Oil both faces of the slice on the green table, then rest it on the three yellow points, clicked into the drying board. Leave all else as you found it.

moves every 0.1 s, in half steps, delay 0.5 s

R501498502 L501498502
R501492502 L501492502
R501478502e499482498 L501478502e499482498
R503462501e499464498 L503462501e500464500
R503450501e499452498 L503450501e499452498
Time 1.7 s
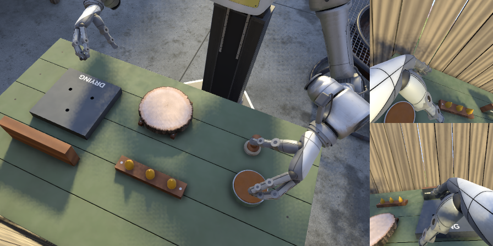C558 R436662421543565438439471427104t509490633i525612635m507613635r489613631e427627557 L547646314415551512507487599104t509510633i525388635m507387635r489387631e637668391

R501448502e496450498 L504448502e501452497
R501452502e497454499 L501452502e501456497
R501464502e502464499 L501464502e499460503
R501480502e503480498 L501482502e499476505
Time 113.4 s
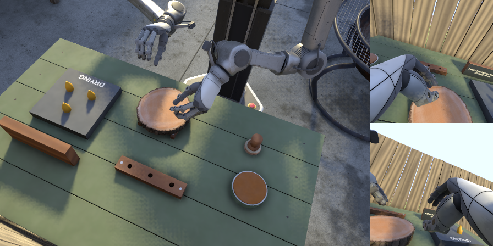C558 R480668417484552416459419458042t514522634i525579635m506581635r489583631e431644521 L498674373424565503504500600013t516466634i526438636m507435635r489457572e616672428

Lt500497499i500501499m500501500
R503500501 Lt500493498i499503499m499503499r500500498
R502498499500500500500 Lt501487496i499507498m499506498r500500497
Lt500490496i499505498r500500497
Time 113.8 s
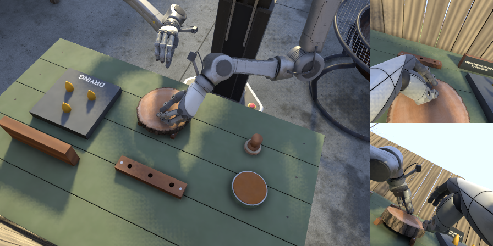C558 R492673421490550414490413451046t513520634i525582636m506582635r489583631e430642518 L489684373424564504506500600008t517462634i526439635m507438635r489457572e612671423

R501500497 L504504503t500493497r500500497
R500514487 Lt498508503i501496501m500496503r500500504
R500532471 Lm501494503
R500550458 Lm501494503
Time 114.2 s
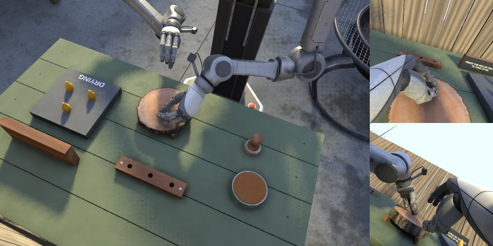C558 R494674421492550414496413450046t514520634i525581636m506582635r489583631e429641517 L489684373423564504506501600000t518456632i525442634m507439634r489456569e612670422

R499558452500502500500 Lm501494504r500500501
R497550455 Lm500493503
R497536461 Lm500492504
R498524468e506510471
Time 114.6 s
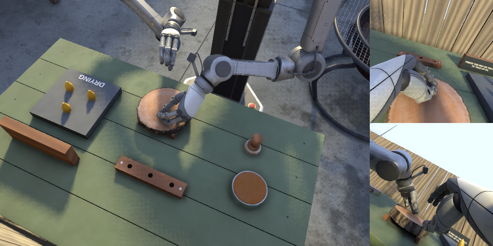C558 R494678418492550414496413451046t514520634i525581636m506582635r489583631e430643515 L489684373423564504506501600002t517458634i526440635m507442634r489457571e612670422

R500516471e504506471 Lm500491504
R498508472
R499502474 Lm500491504
R498500472 Lm500491504
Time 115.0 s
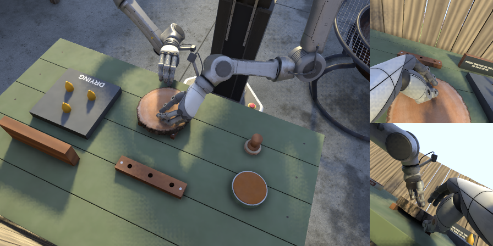C558 R493688409491549413495413451046t514520634i525581636m506582635r489583631e433648510 L489684373423564504506500600005t517461634i526439635m507441634r489457572e612670422

R499500470t499496501
R498500468t499495501 Lm500492504
R497500470
R498500481t499495500
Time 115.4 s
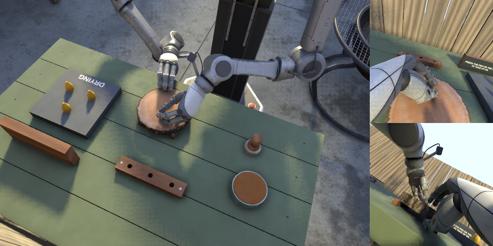C558 R493691403491550414495413451042t514523634i525581636m506582635r489583631e435649504 L489684373423564504506500600006t517461634i526439635m507440634r489457572e612670422

Rt499494500
R502502495 Lm500497502
Rt499494501 Lm500498501
Rt499495501i500498500m500499500r500498500 L503504501m500499501
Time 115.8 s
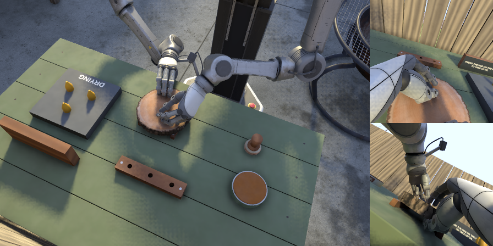C558 R492690397491550414495413450043t514522634i525581636m506582635r489583631e435650500 L489684373423564504506501600007t517461634i526439635m507438635r489457572e612670422

Rt499497501i500494500m500495500r500495500 L512482501m500500501
R501502493i500491500m500492500r500492500 L524458500t500502500i500498500m499499500
Rt499497500i500490500m500490500r500490500 L546436499498494501500i500497500m499501498
R503500496i500490500m500490500r500489500 L566430500498488501500t500501500i500499500m500503498e538498500
Ri500499499m500490500r500489500 L587438501500480500500t499504500i500496500m500499498e547502516
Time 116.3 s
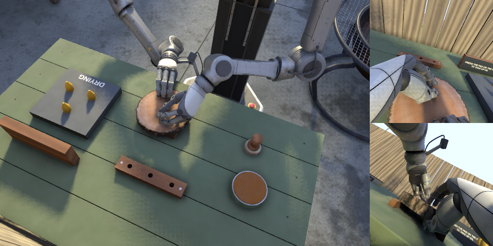C558 R492690396491550414495413450044t514521634i525581636m506582635r489583631e436650499 L489684373423564504506501600008t517461634i526439635m507434637r489457572e612670422

R502500499t501520496i499490496m500498498r500497500 L599450500500474500500t500502500i500498500m500500499e548506533
Rt504541486i498480492m500493496r500496499 L606460499500472500500t499505500i500495500m500496500e549508543
R502500499t507555474i497472488m500487493r500498499 L607462498500470500500t500501500i500499500m500499500e545506545
R502498499t506549476m500485493r500490496 L606462499500470500500t499504500i500496500m500496500e541504545
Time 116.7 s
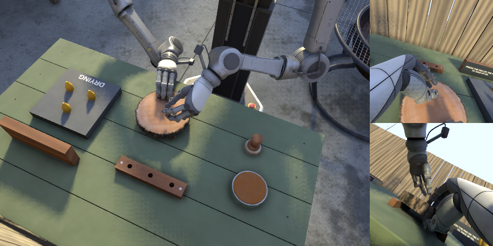C558 R492691395491550414495413450033t514523634i525572636m506572635r489572631e436650499 L496674373423564502503501600011t516462634i526437635m507434636r489457572e615670421

R502494499t506547477i498468486m499482492r500488496 L601464499500470500500t500501500i500499500m500499500e537502540
R500478496t505546477 L586470500500476500500t499504500i500496500m500496500
R498458490t505546477 L567476497500480500500t499507500i500493500m500493500
R500440485t505545478i500468486r500489496 L538486500t498510500i500490500m500490500
